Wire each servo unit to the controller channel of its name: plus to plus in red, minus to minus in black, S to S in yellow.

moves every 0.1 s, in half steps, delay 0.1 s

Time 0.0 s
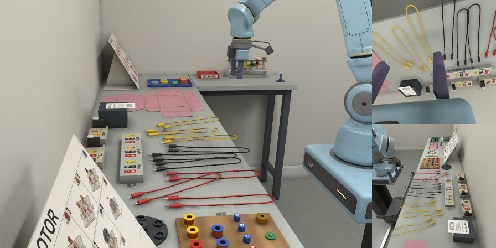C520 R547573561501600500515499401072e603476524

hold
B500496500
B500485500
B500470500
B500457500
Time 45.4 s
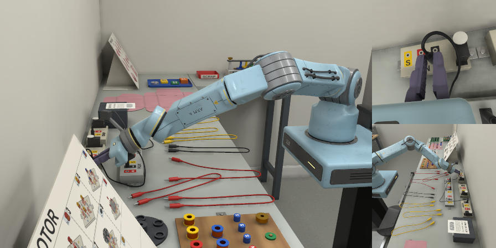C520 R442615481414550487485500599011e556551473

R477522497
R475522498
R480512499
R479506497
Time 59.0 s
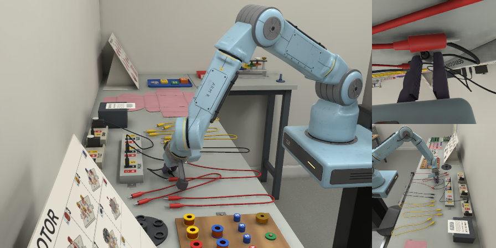C520 R490631503467579552415500447018e548524498

R502502498
hold
hold
hold
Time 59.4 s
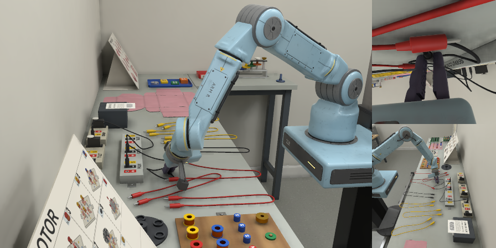C520 R490631503467579552415500447011e548524498

R500488498
R498470498
R494432499
R485402496497504507500
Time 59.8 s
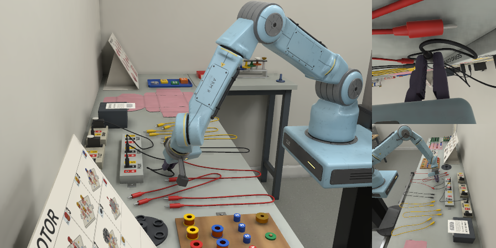C520 R490627503468579552415500447011e549522499

R472392490480522529500
R461396484466540554500
R455414481457548565500
R448428478454552570500e548484458
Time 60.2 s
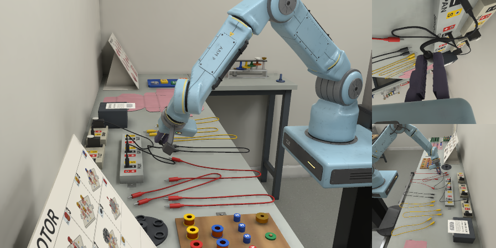C520 R483604500456577546411468468011e557509503

R442440477453554574500
R441450475452552570500
R439464475440548558500
R437478471426540544500
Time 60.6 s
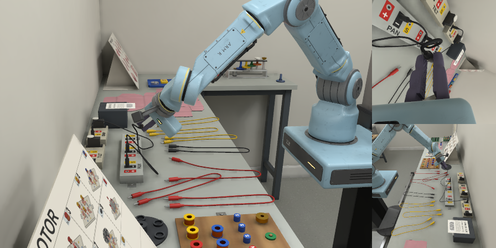C520 R470592495436565542438425522011e566509492

R432492468414532532500
R430506466407528525500
R430522466404524523500
R432538466406522523500
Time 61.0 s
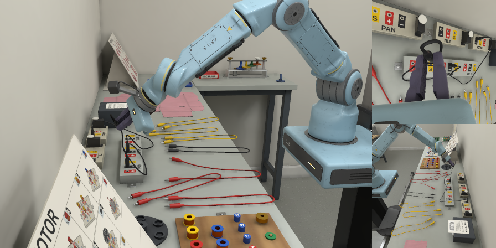C520 R456591488428568515467448579011e561512494

R436564467414520521500
R443582472428518517500e466604449
R460588480459510510500
R478586489486502504500
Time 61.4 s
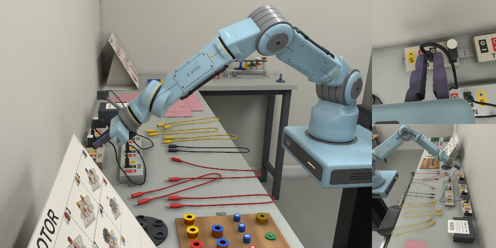C520 R443605481420559490486498599011e553526490

R490562498
R498536498
R500516502500500500500
hold
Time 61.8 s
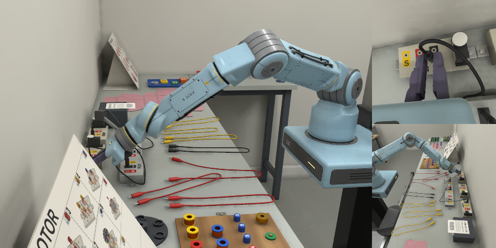C520 R441616481419557488486500599011e550540484

R500502500
hold
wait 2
R492510499
R484518498
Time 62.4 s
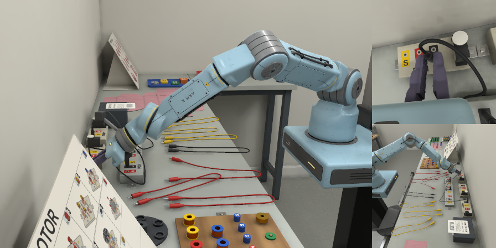C520 R441616481419557488486500599011e550541484

R477518497
R479512495
R481506497
R486504498
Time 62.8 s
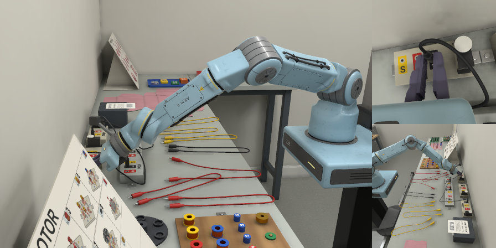C520 R437620480419557488486500599011e546545487

R492504499
R498508500
R500516500
R500524498
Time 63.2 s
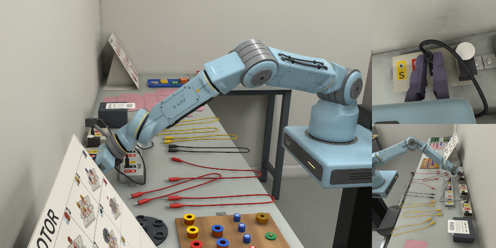C520 R435621480419557488486500599011e544547488

R500530500
R500532500
R502532500
hold
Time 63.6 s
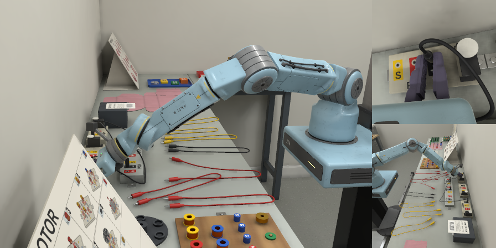C520 R435624480418556488486500599011e544551486

R502514500
R502508500
hold
hold
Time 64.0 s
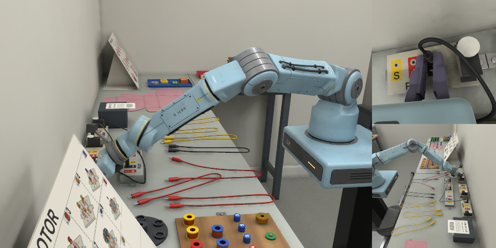C520 R434625480418556488486500599011e545551486

R502506500500500498510
R502506500500500498507
hold
hold
hold
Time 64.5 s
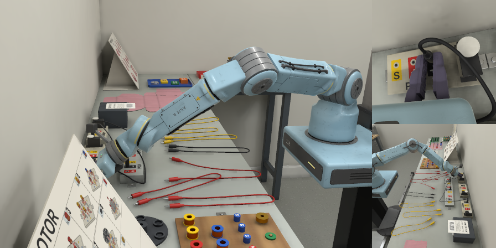C520 R435625480418556488486500599012e545551486

hold
R504498499
R508492501
R517480503
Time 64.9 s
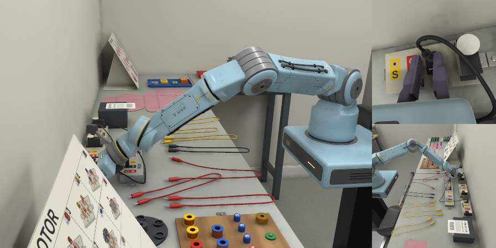C520 R435625480419557488486500599018e545551486

R525466506
R532450511
R535430515
R547418527510490496500
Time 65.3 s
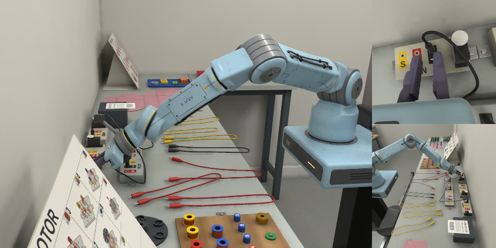C520 R441616481419557488486501599018e549543484

R561418541527472494500
R566430548543458491500
R564452549553450488500e521398572
R555468544553448488500e511412583
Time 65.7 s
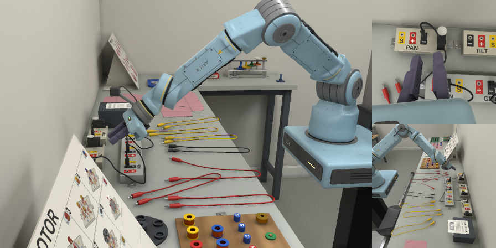C520 R454600490425564484463480591018e556520490

R544478538545454491500e507434572
R535488531539462492500e507456556
R531494528537464492500e504464552
R531492530535464493500
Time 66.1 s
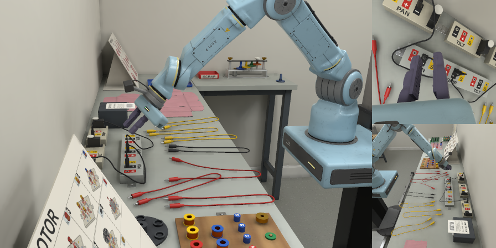C520 R463596497435574483435457563018e559506504

R535492533537462492500
R539496532543458489500
R542496536547454491500
R547498545556444493500
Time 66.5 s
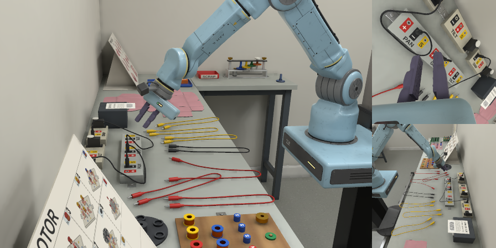C520 R471594504444582488418448526018e562501508

R553500555562434496500
R553502557561428501500
R553508557557424505500
R554512559556424508500
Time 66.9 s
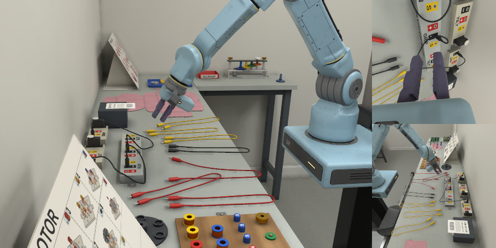C520 R482594516448586498422452460018e567495512

R554516559556424510500
R554526559554424510500
R554536560554426508500
R552556561550432508500
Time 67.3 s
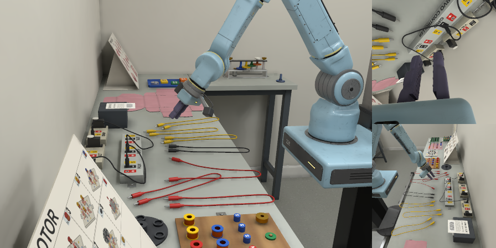C520 R494598529442582501464475410018e568488532

R549574555544438507500
R535584545527462504500e441546525
R520578525510486502500
R508558511
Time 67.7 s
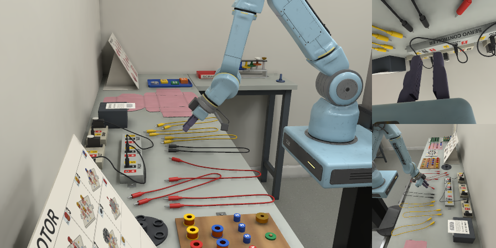C520 R503612539439579500499499400018e559493542

R501534508
R498514502
hold
hold
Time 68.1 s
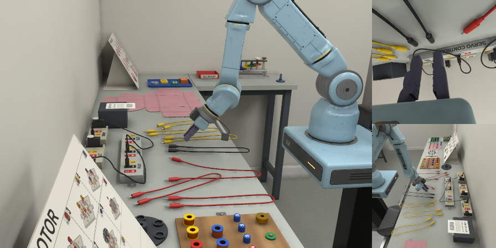C520 R503620540438579500500500400018e552500543

hold
hold
R478516501500498500500
R458530500500494500500
R454538501
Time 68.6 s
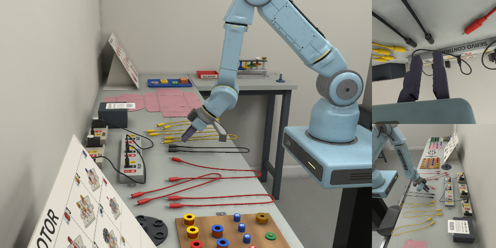C520 R502621540438578499501500400018e551501543

R464534502500496500500
R478532501
R490530502
R500518498
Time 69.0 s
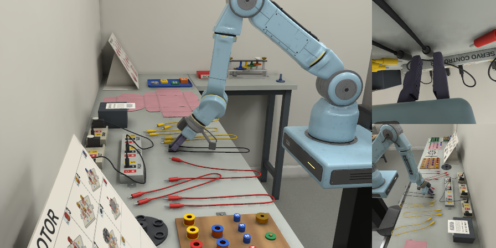C520 R493630540438579497504500400018e544509544

hold
hold
hold
R500500502500500500482
hold
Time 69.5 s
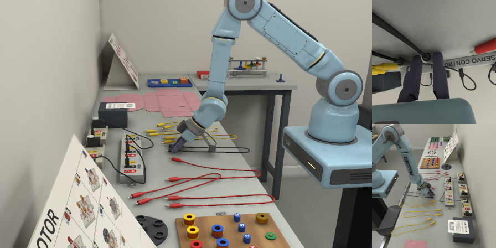C520 R494632540438579497504500400018e542511544

R500500500
hold
hold
hold
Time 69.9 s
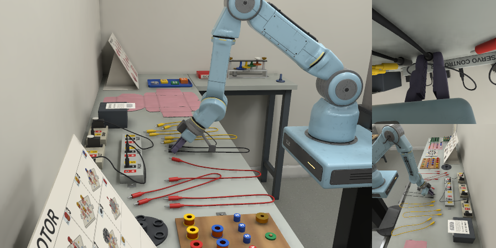C520 R494632540438579497504500400010e542511544

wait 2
R500488500
R498474500498506498500
R498454502485530492500
R495438507472554486500
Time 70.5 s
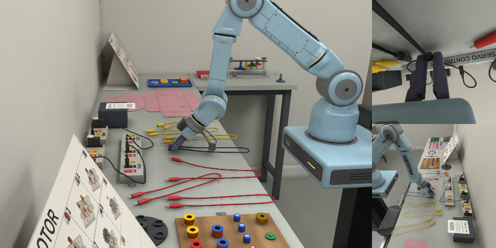C520 R493629540439579498502499400010e544509544

R493432509463572481500
R489438508458580478500
R487446506456582478500
R483450509456582478500
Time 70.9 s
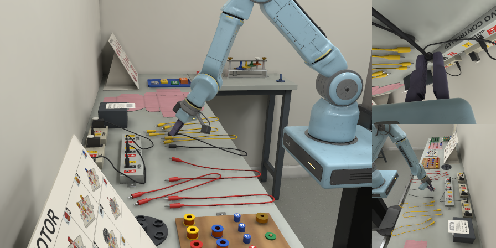C520 R492616542450587505453478415010e554498541

R481454509456582478500
R477458508455582481500
R473462508451580487500
R468466513449576498500
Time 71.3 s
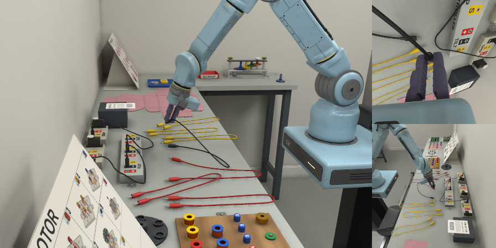C520 R488606544465594502413469462010e558496529

R462470516445574511500
R458474515446572518500
R460482516452562518500
R462490516458554517500
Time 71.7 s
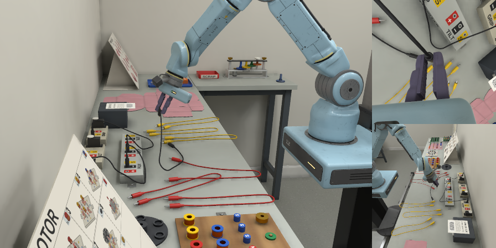C520 R479598547458589484413466537010e557496537

R464494516464550516500e493502558
R466502515466548515500e490508538
R470508515468544513500e481518495
R470512513470542513500e474526462
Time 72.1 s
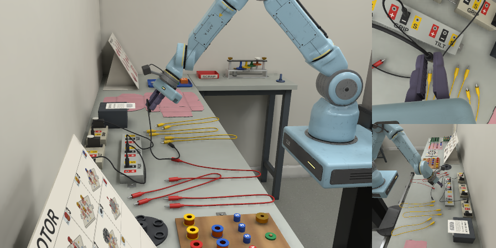C520 R471597550441578480440474575010e555497547

R464520516466546515500e462542439
R457542521458556519500e448562437
R458560519464548516500e445572456
R472568512483526509500e452568479
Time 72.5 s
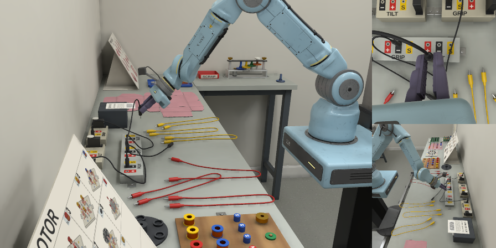C520 R463602554426566485474494596010e547506536

R485562506e464554491
R494540501e477534495
R500522500
hold
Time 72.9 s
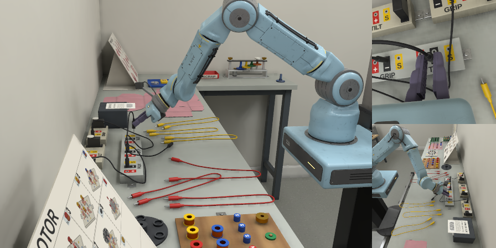C520 R459613556422562489486500599010e539517533

hold
hold
R496510499
R490518498498500500500
